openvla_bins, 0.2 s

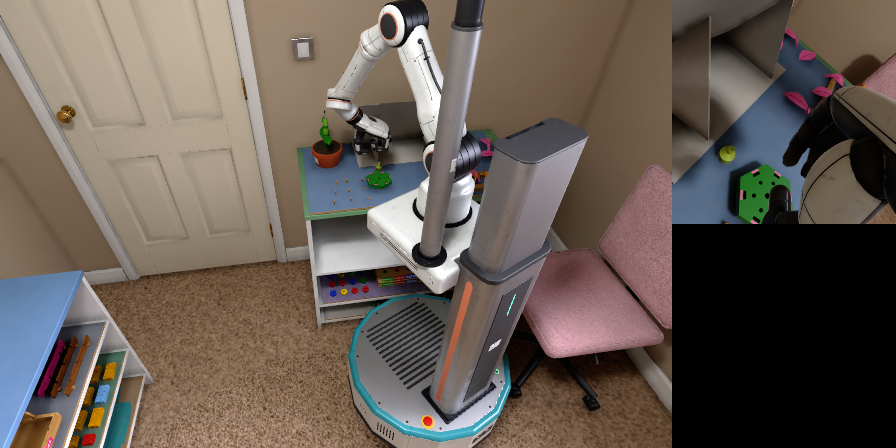R 142 -275 1610, 3 72 69, 97 -20 17, 12, tips 24 43 155, 25 91 156, 9 62 105, -14 57 94, -30 55 84. Base. Camera 1766, -4 -74 -67

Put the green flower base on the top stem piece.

144 153 136 126 136 135 23 128 128 128 128 128 128 128 128 128 128 128 128 128 128 128 128 128 128
